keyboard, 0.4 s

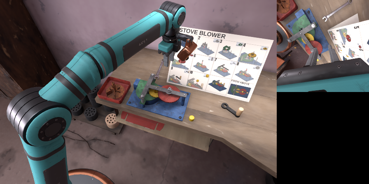R 99 582 649, 1 100 -1, 61 0 79, 35. Camera 1583, -6 77 63, 100 7 0

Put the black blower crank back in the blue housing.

> d47 f22 s61 q41
